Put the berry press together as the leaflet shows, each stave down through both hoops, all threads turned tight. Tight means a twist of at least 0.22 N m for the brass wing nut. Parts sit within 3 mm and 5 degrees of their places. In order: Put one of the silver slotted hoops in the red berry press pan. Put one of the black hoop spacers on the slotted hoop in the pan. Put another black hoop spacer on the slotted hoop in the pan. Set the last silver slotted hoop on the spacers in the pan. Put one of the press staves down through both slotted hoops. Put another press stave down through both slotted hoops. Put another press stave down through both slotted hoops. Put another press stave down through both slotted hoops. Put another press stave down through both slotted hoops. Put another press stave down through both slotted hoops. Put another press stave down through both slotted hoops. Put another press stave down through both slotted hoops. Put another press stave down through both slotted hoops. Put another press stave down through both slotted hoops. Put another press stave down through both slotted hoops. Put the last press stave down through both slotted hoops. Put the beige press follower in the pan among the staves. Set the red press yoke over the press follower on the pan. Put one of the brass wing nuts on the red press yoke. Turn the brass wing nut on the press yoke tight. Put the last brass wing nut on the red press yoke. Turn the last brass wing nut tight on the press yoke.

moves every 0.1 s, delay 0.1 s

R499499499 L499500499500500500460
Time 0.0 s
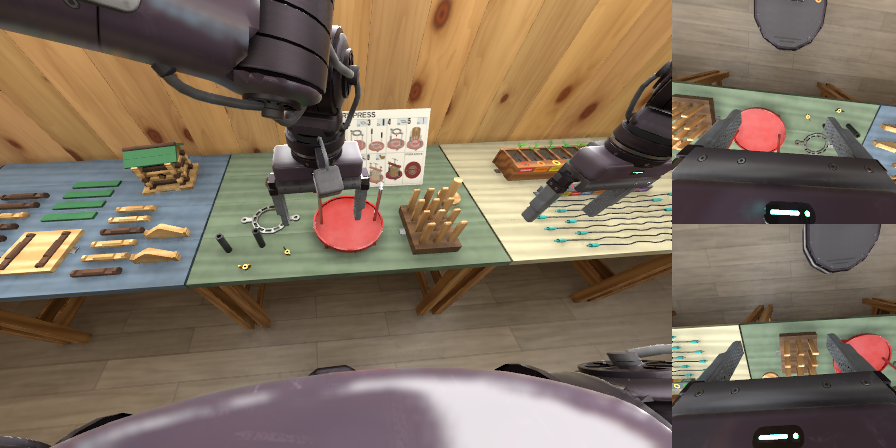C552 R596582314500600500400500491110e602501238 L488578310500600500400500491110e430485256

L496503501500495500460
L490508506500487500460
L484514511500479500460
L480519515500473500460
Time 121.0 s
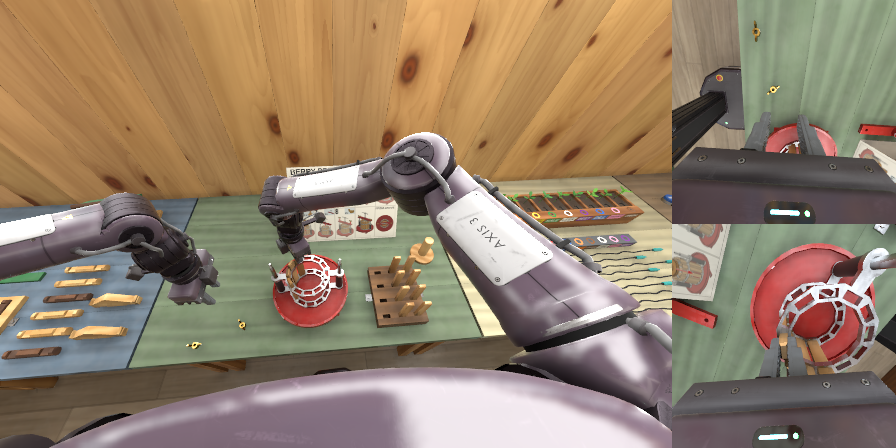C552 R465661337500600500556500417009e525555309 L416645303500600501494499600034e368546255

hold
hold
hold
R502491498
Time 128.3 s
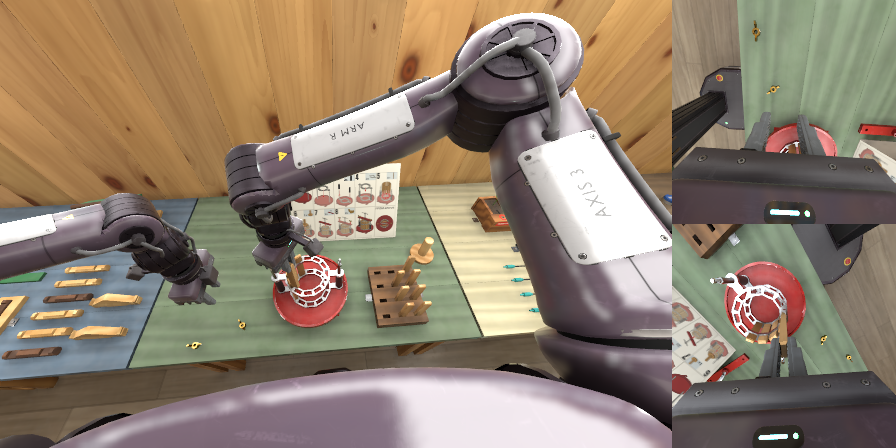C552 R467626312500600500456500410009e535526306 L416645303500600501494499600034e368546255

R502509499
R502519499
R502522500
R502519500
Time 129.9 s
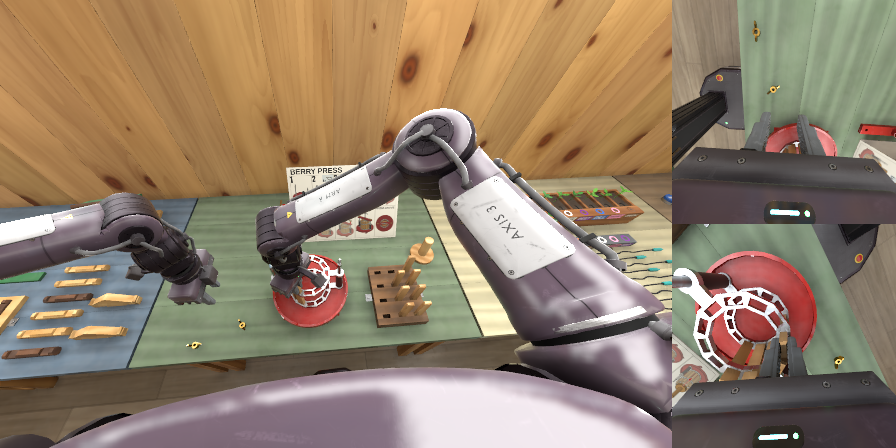C552 R467661312500600500456500410009e528548310 L416645303500600501494499600034e368546255

hold
hold
R501499499
hold
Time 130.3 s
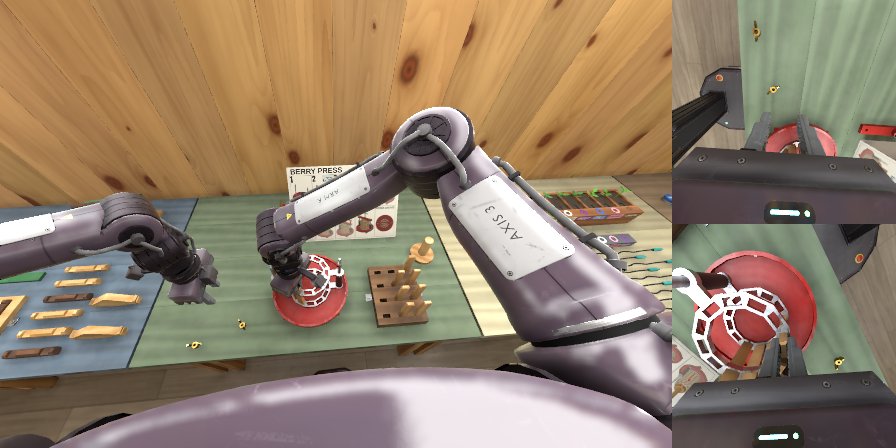C552 R467661312500600500456500410009e527547309 L416645303500600501494499600034e368546255

hold
hold
R501499499500500500512
hold
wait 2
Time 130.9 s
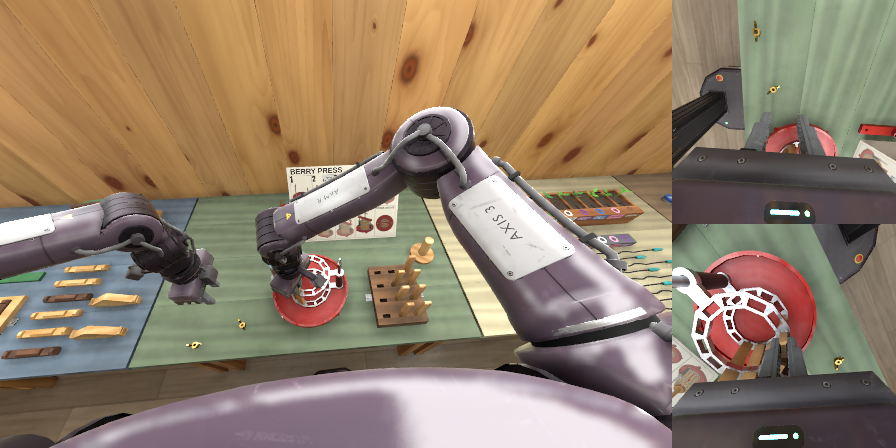C552 R467661312500600500456500410012e527547309 L416645303500600501494499600034e369546255

hold
hold
R502496499
R502487499
R504476500
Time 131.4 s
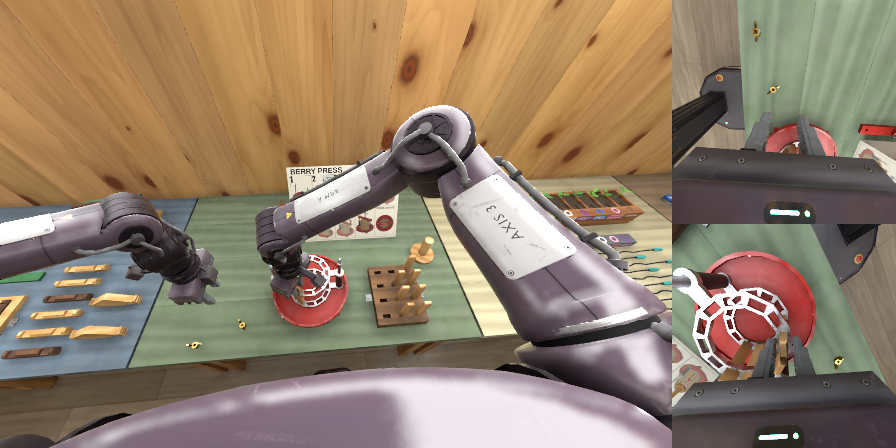C552 R467658312500600500456500410021e528545309 L416645303500600501494499600034e369546255

R508467500500499500500
R516463502500497500500
R529464504500494500500e529471500
R541471507500492500500e537472499
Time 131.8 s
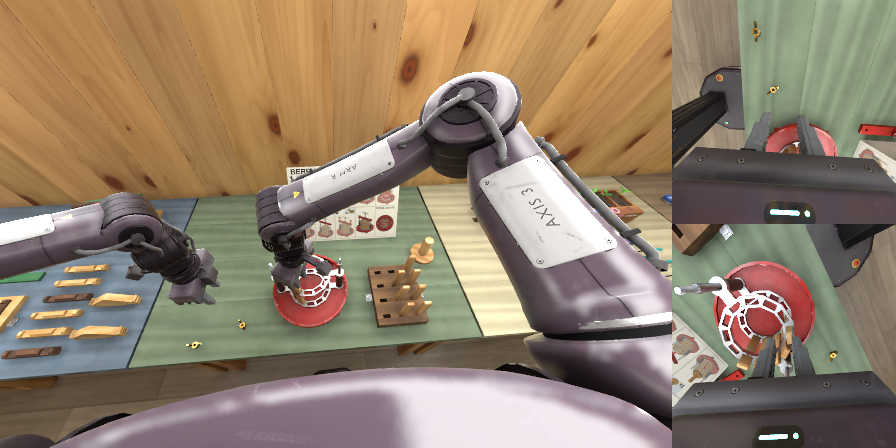C552 R472645313500600500459500409021e534538310 L416645303500600501494499600034e369546255

R550482508500491500500e542479498
R553492509500490500500e543487497
R554500509500490500500e543493496
R554505509499490500508e540495494
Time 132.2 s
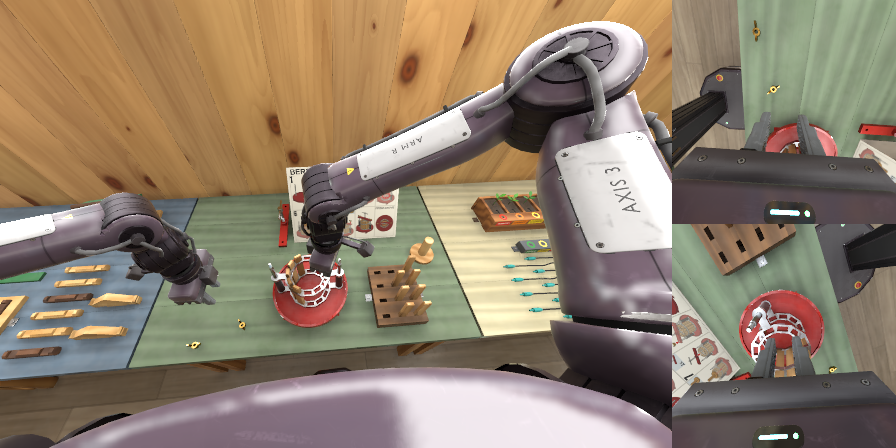C552 R493639317500600500472500404021e552528308 L416645303500600501494499600034e368546255

R552508509499490500500e540500493
R552510509500490500500e545515494
R553511508501490500500e551527492
R554513509501491499500e552530488
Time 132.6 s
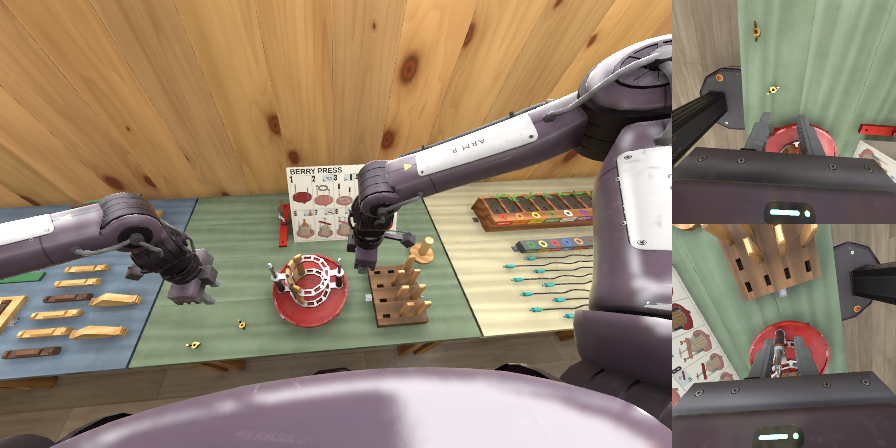C552 R516643321500600500487500401029e572529305 L416645303501600501494499600034e368546255

R553515509500491499500e546527484
R550517508500490500500e541527481
R545519508500491500500e535529481
R536521506500493499500e522525487
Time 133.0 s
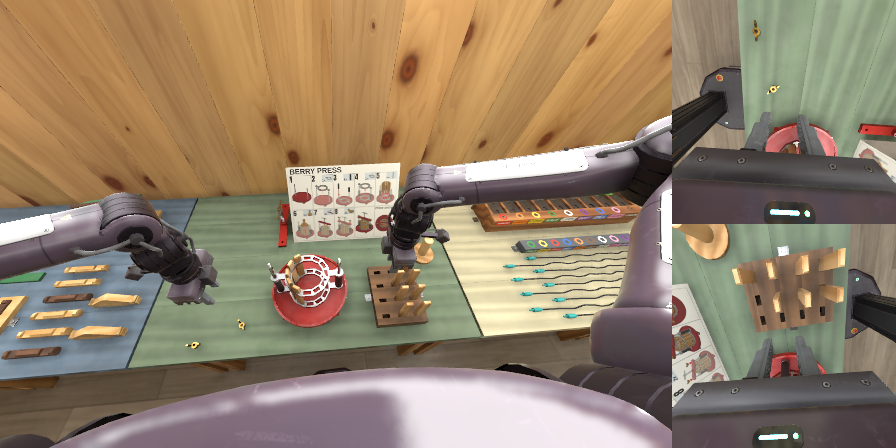C552 R538650325500600500501500400029e593541298 L416645303500600501494499600034e368546255

R521522503e512521493
R508518501501498500500e504518498
R502508500e499509501
R500501499
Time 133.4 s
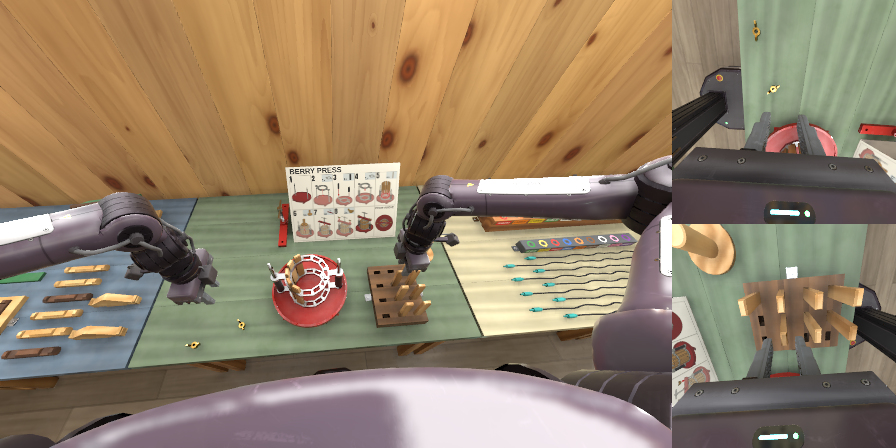C552 R546658326500600500507500400029e600551293 L416645303500600501494499600034e368546255

hold
hold
hold
hold
R499499500
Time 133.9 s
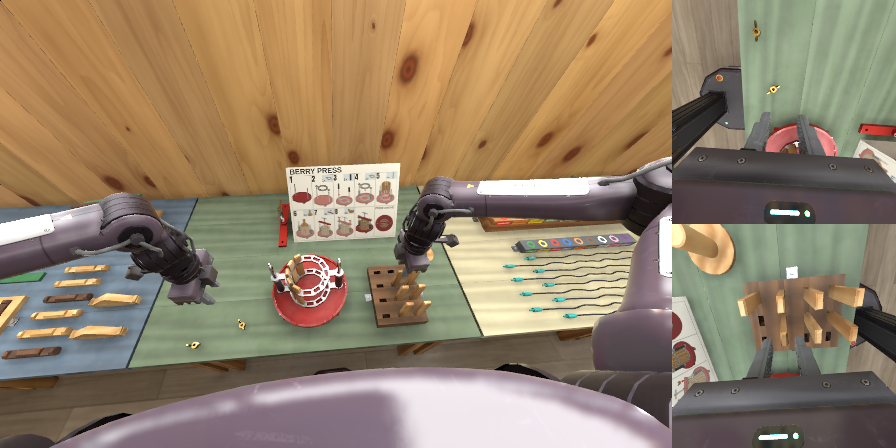C552 R546658326500600500507500400029e601552293 L416645303500600501494499600034e368546255

hold
hold
hold
R500508499500501500500
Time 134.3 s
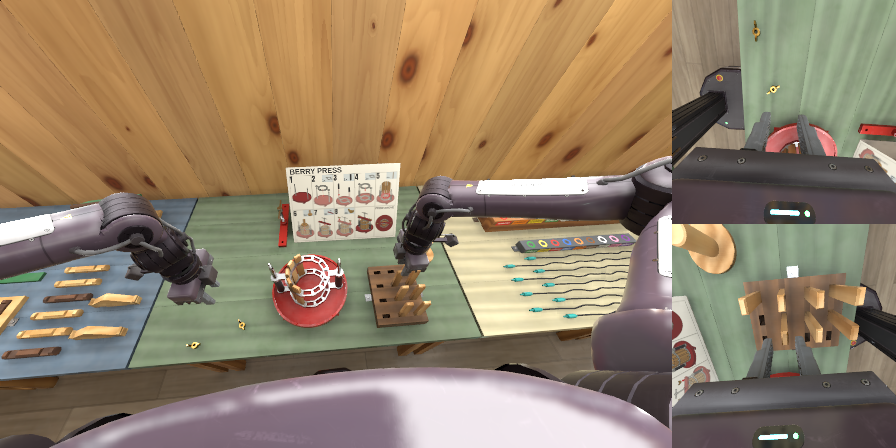C552 R546658326500600500507500400029e600552293 L416645303500600501494499600034e368546255

R500517498
R500520498
R500517499
R500510498
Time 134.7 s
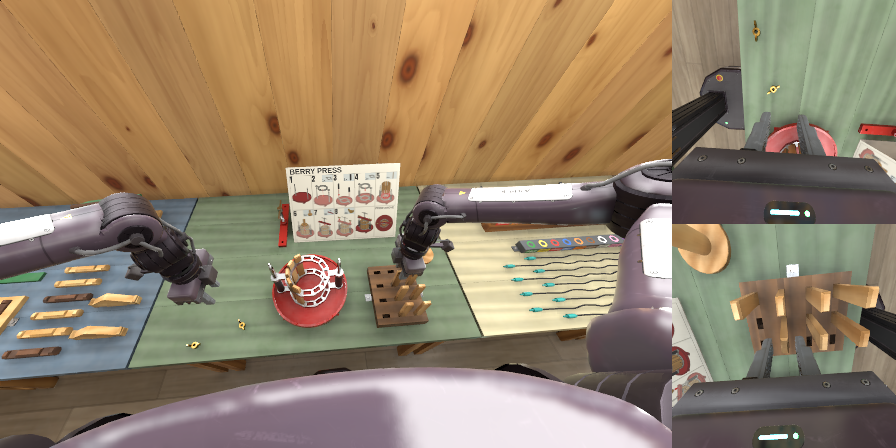C552 R545665326500600500506500400029e599555295 L416645303500600501494499600034e368546255

hold
hold
R501499499500500500471
hold
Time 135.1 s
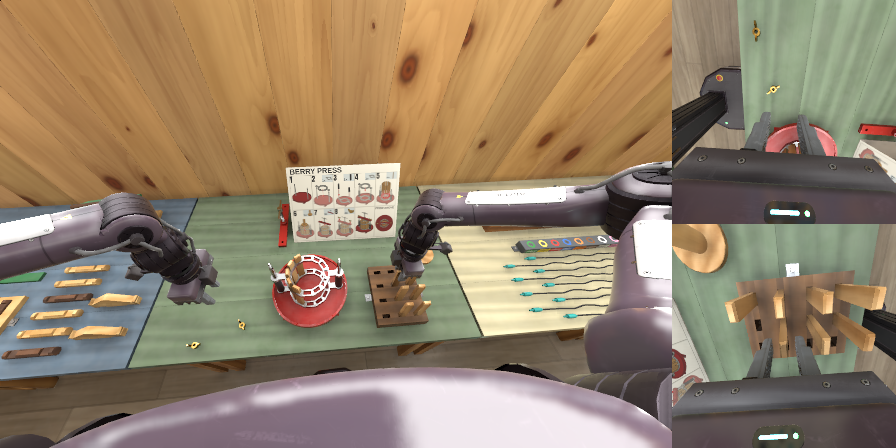C552 R545667326500600500506500400029e598556295 L416645303500600501494499600034e368546255

hold
hold
hold
hold
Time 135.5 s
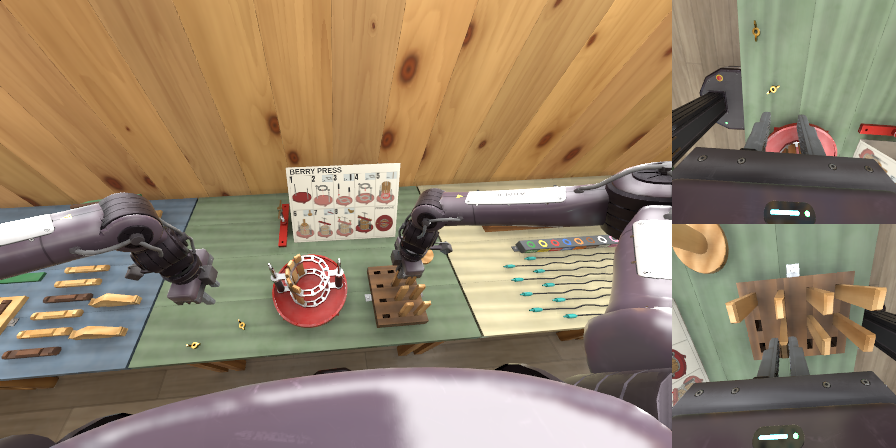C552 R545667326500600500506500400009e598556295 L416645303500600501494499600034e368546255

R500497499
R500486499
R500475499
R501471499
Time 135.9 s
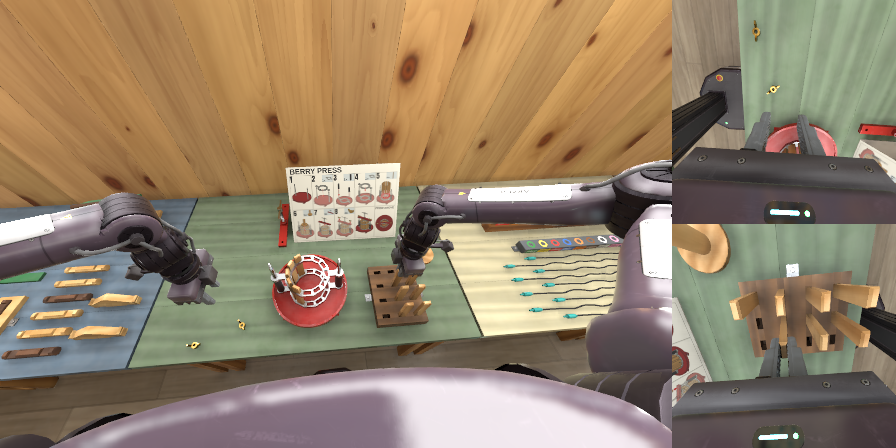C552 R545663326500600500506500400009e599555294 L416645303500600501494499600034e368546255

R500471499e504486496
R499467499e502483497
R497462499
R493456500
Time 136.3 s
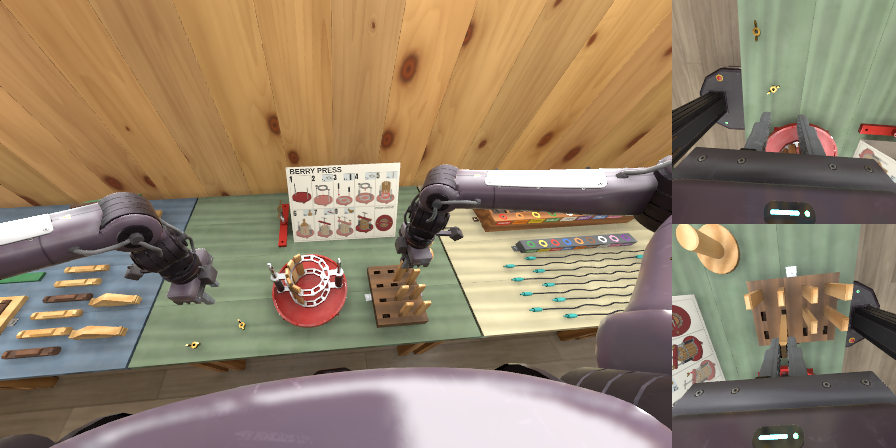C552 R545647326500600500506500400009e602547291 L416645303500600501494499600034e368546255

R489453501e495480501
R483452502e486469505
R477454503e479462507
R470459504e473465510
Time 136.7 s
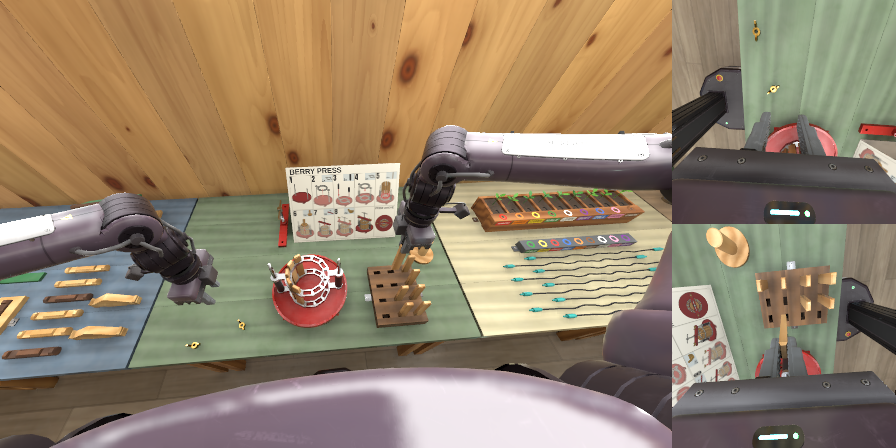C552 R537626328500600500506500400009e597534292 L416645303500600501494499600034e367546255

R464464505e468467511
R459470506e464474513
R456475506e460477513
R454481507e456479512
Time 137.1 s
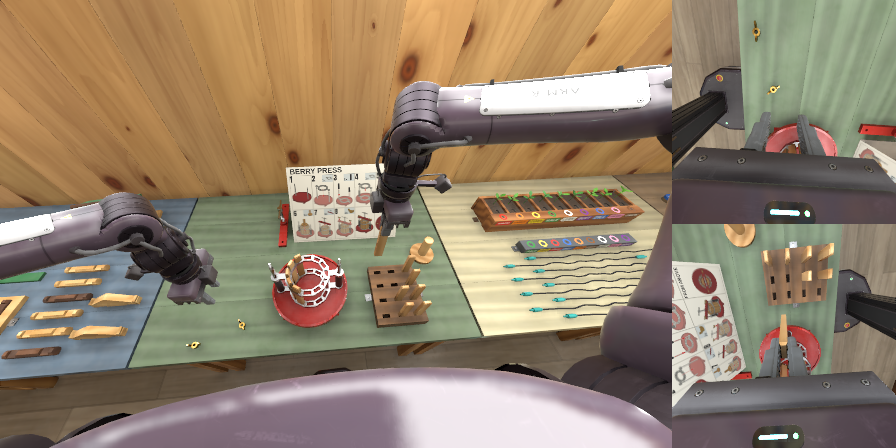C552 R523614330501600500506500400009e587524296 L416645303500600501494499600034e368546255

R452486507e454486512
R451490507e454495513
R451493507e454500512
R451498508e452503510
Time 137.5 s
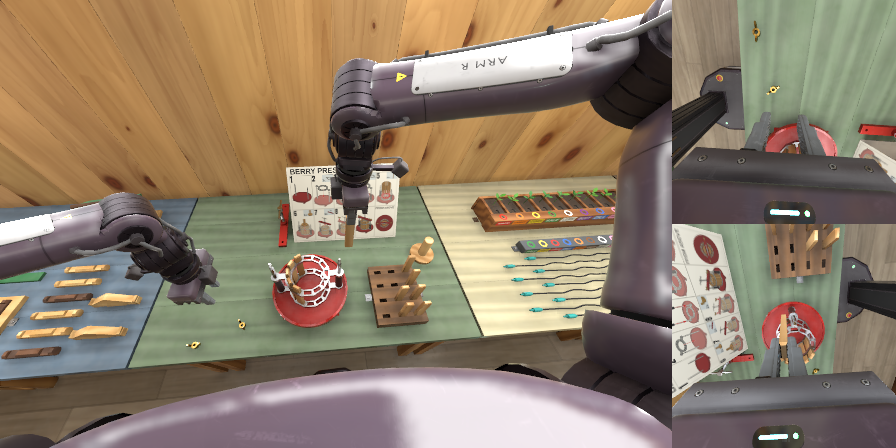C552 R501608334501600500506500400009e568518301 L416645303500600501494499600034e368546255

R452502508e451506508
R454509507e452511506
R458518506e455516505
R470527504
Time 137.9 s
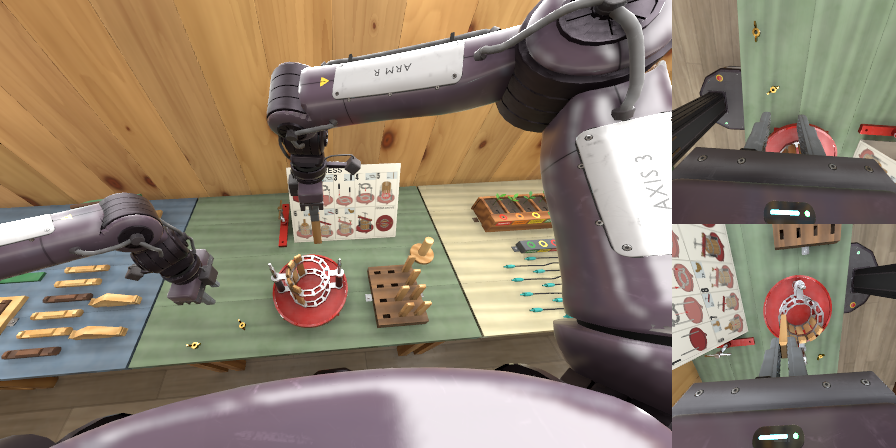C552 R480611338501600499506499400009e547520305 L416645303500600501494499600034e368546255

R482532502
R494529501
R500521500
R502510499
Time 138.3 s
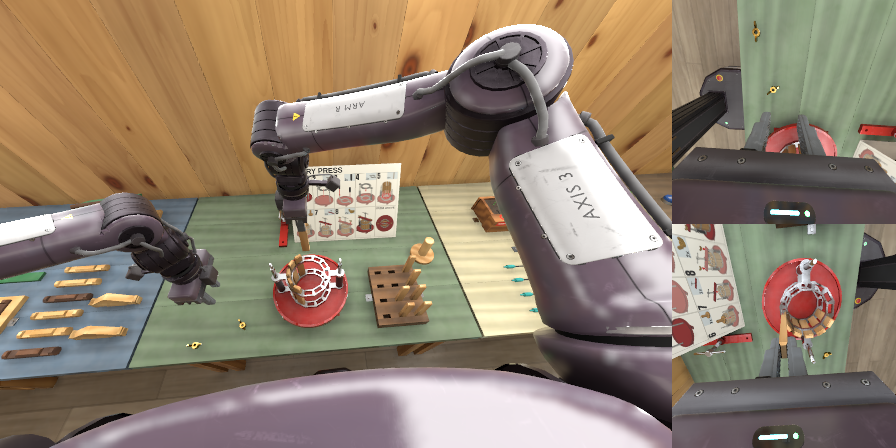C552 R472624339501600500506500400009e536528307 L416645303500600501494499600034e369546255

R502502498
R501499498
hold
hold
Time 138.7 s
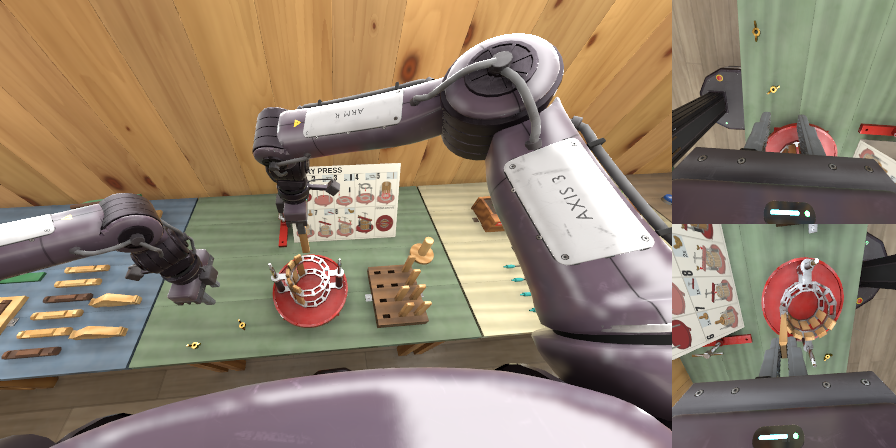C552 R472625339500600500506500400009e536530308 L416645303500600501494499600034e368546255

hold
R503499499
R504499499
hold
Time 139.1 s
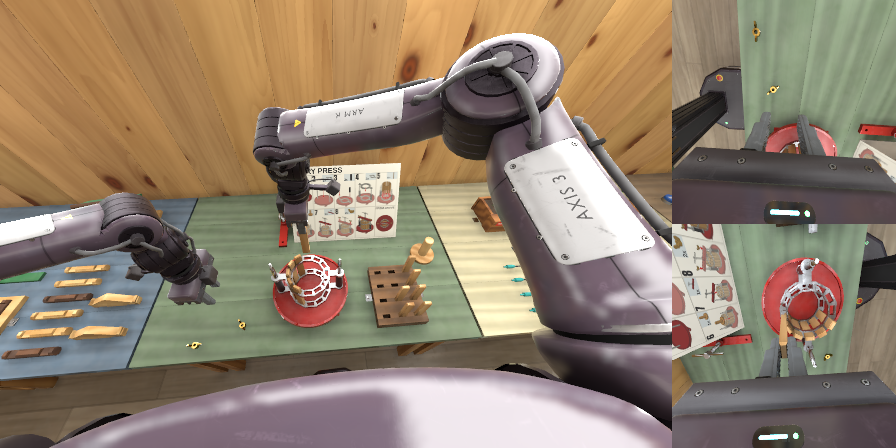C552 R473626339500600500506500400009e536530308 L416645303500600501494499600034e368546255

hold
hold
R501510498500499500500
R500519498
R500521498
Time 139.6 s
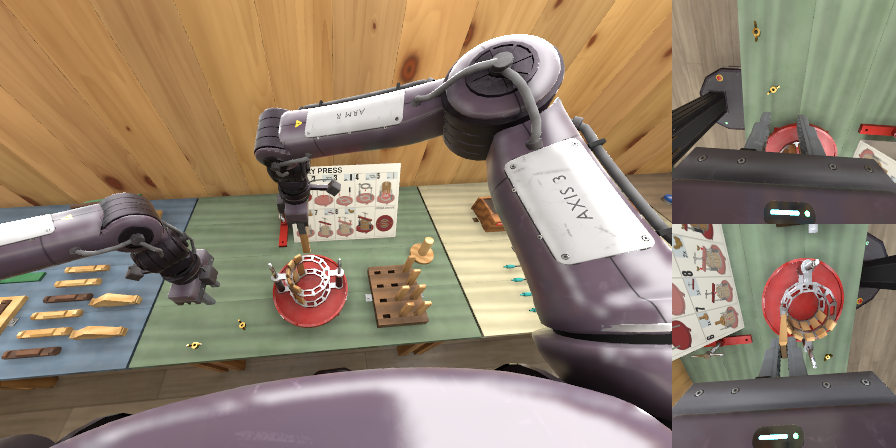C552 R473627339501600500507500400009e536531308 L416645303500600501494499600034e368546255

R501519499
R502518499501500501500
R502519498e494509501
R502526498e492513501
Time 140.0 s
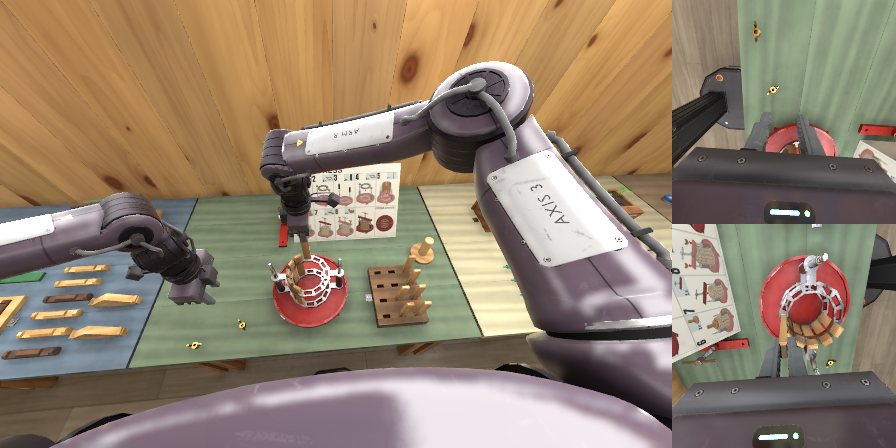C552 R473637339500600500507500400009e535537309 L416645303500600501494499600034e369546255

R501531499e490521502
R501534499
R501533499
R501527498
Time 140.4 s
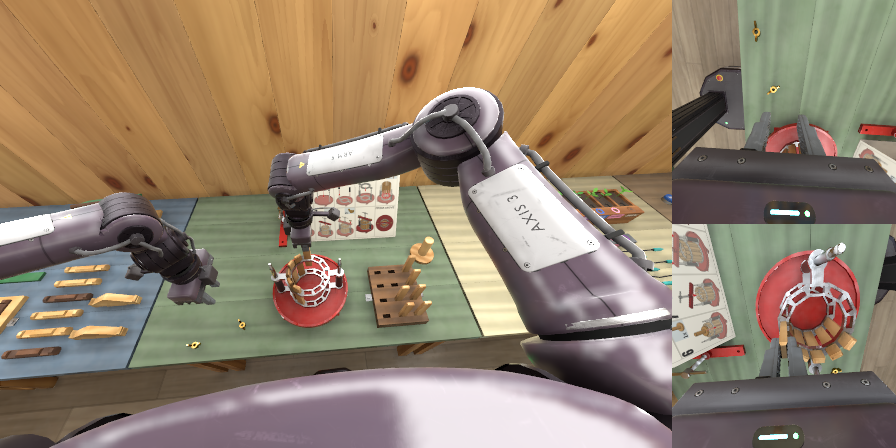C552 R473649339500600500507500400009e532543310 L416645303500600501494499600034e368546255

R502520498
R501514499
R501510499
R502505499
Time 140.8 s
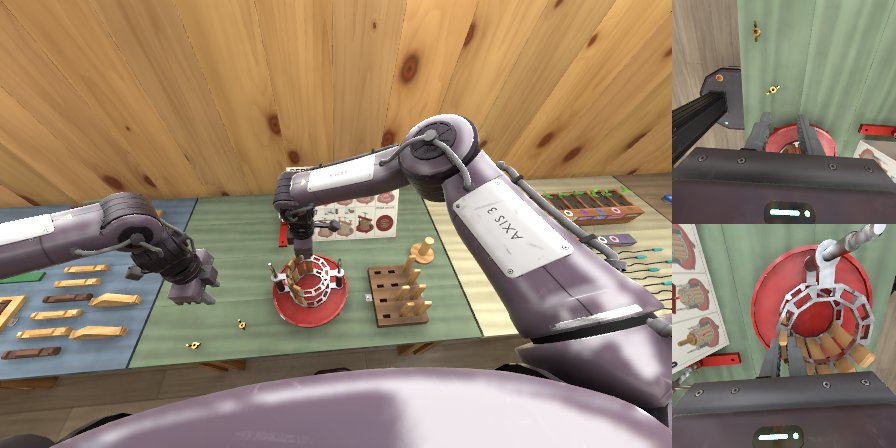C552 R472659339500600500507500400009e531550310 L416645303500600501494499600034e368546255

hold
hold
R502500499500500500512
hold
hold
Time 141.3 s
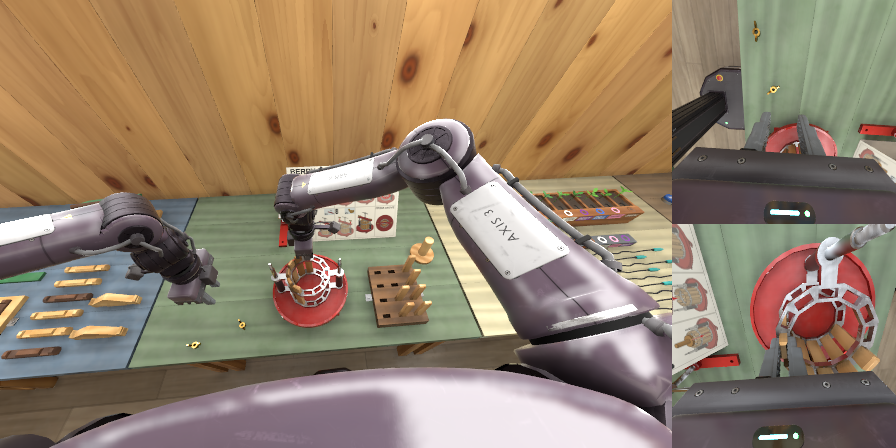C552 R473661339500600500507500400009e530551311 L416645303500600501494499600034e368546255

hold
hold
hold
R501494498
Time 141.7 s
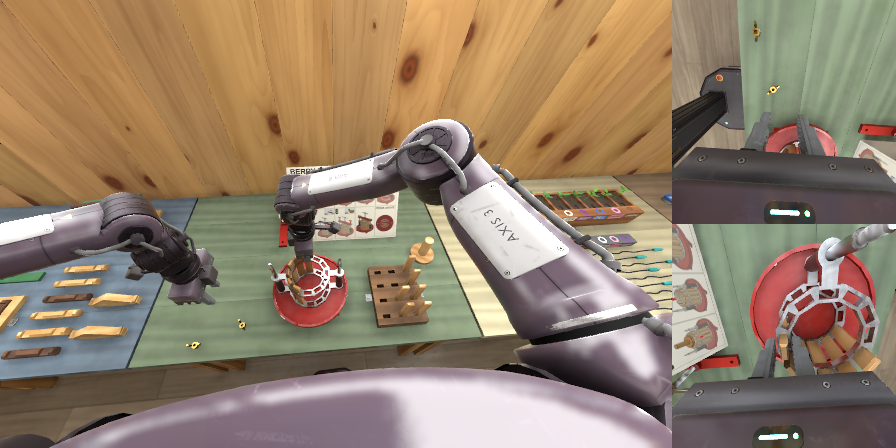C552 R473661339500600500507500400021e530551310 L416645303500600501494499600034e368546255

R501484499
R503474499
R507466497
R516463494
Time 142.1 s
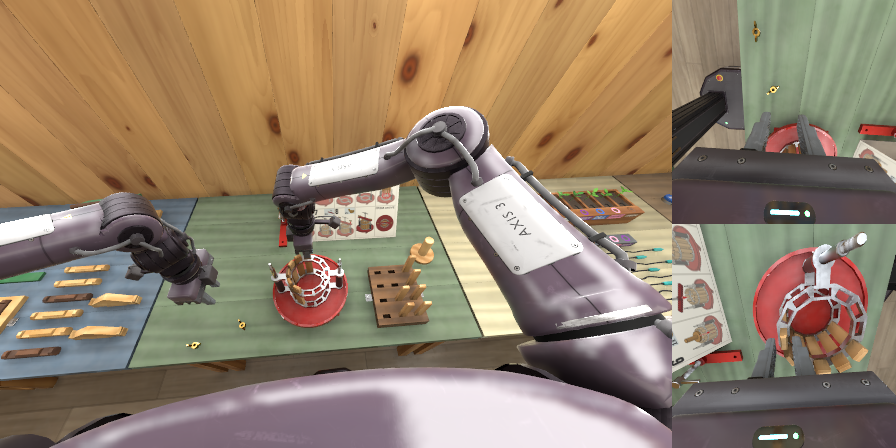C552 R473653339500600501507501400021e532547311 L416645303500600501494499600034e369546255

R529465490
R539472486
R546482484
R549492483499500500500
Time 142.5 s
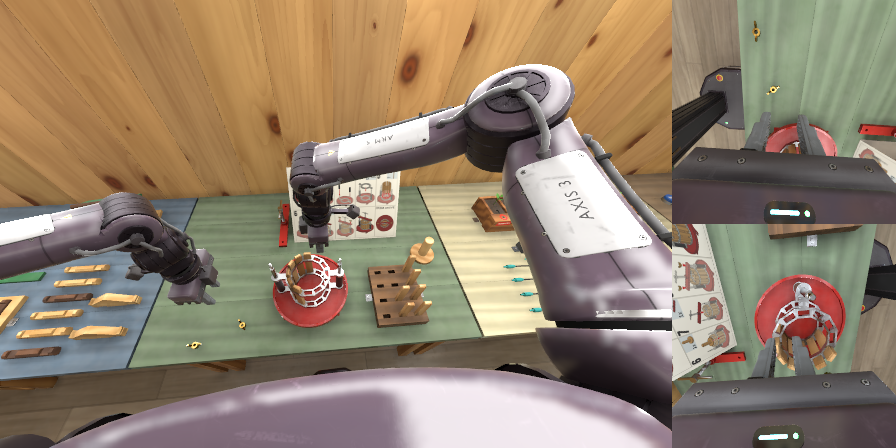C552 R486640334500600501507501400021e547537311 L416645303500600501494499600034e368546255

R549500483e543493494
R545504484499500500508
R537505486
R532505489
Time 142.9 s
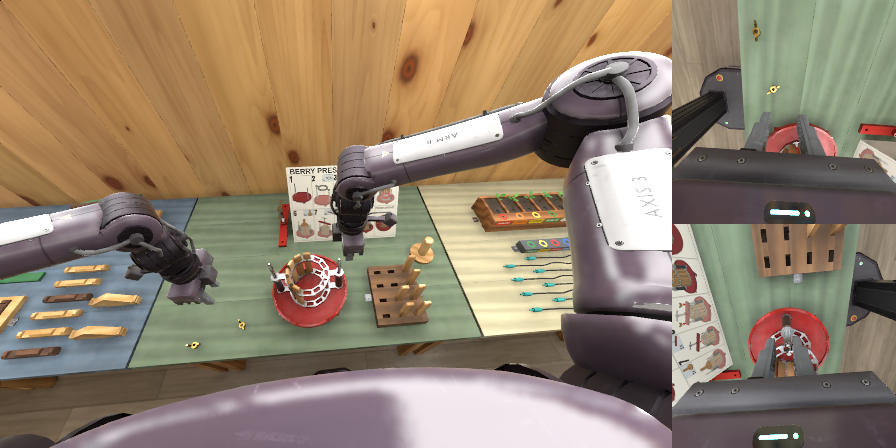C552 R506640328499600500507500400021e566533308 L416645303500600501494499600034e368546255

R532506489500500499500
R536508487
R543511485
R548513483e542516482
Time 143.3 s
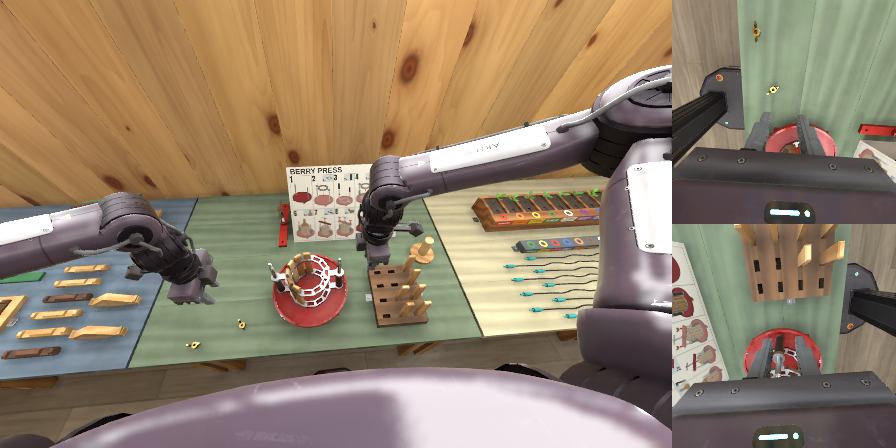C552 R521643322500600500507500400029e579534304 L416645303501600501494499600034e368546255

R549514483e547526477
R546517484e544530474
R541521486500501500500e537531473
R530522490e524524480
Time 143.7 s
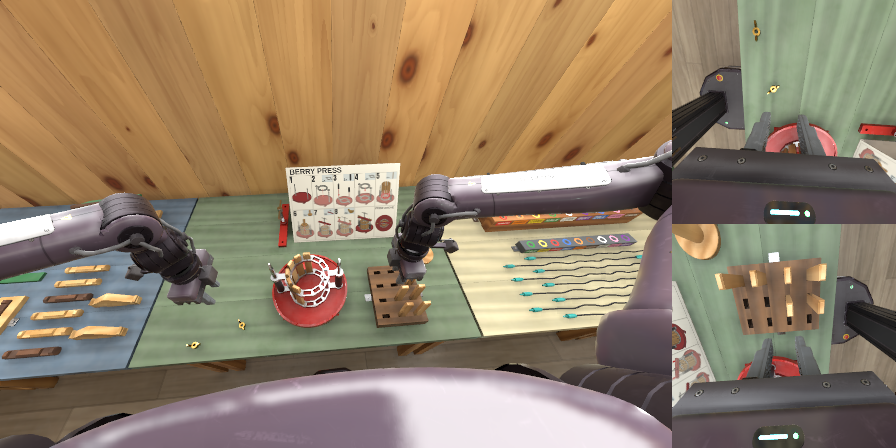C552 R542652315500600500506500400029e603548291 L416645303500600501494499600034e367546255

R516521494e509516492
R505514497
R501506499
hold
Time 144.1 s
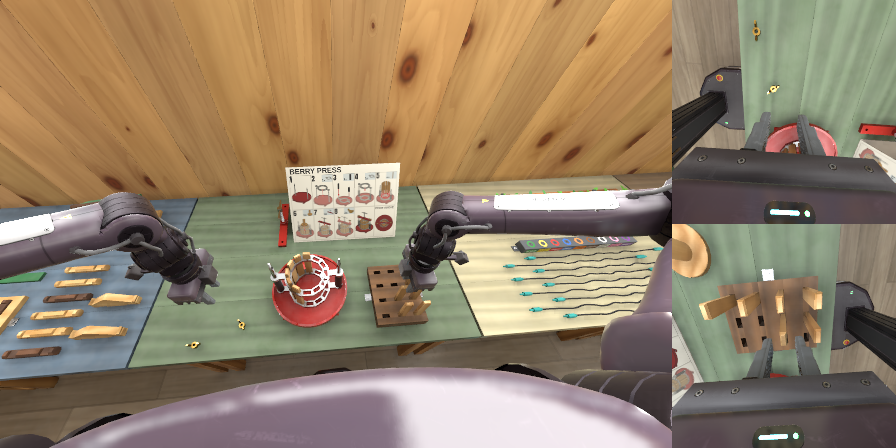C552 R547658313500600500506500400029e606552288 L416645303500600501494499600034e368546255

hold
R500499498
hold
hold
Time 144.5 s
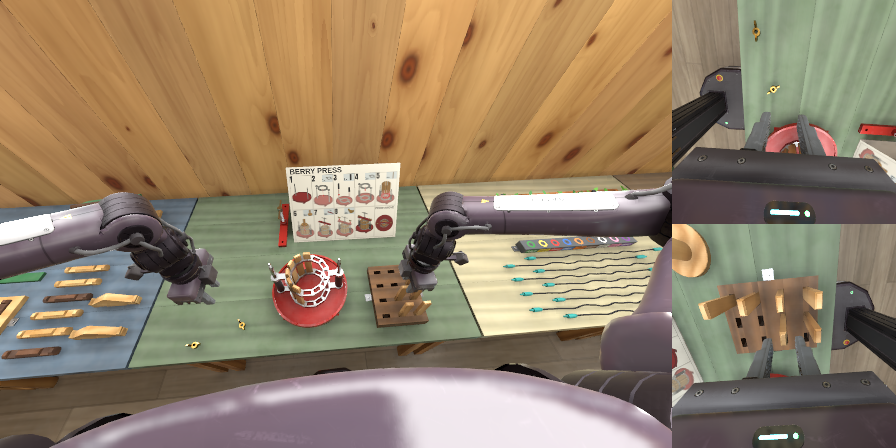C552 R547658313500600500506500400029e606552288 L416645303500600501494499600034e368546255

R498499499
hold
hold
hold
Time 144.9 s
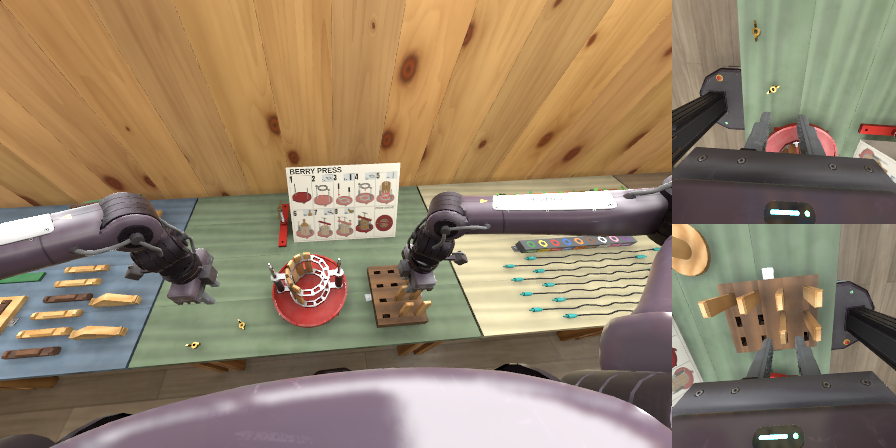C552 R546658313500600500506500400029e605552288 L416645303500600501494499600034e368546255

R500509499
R500518499
R500520499
R500517500
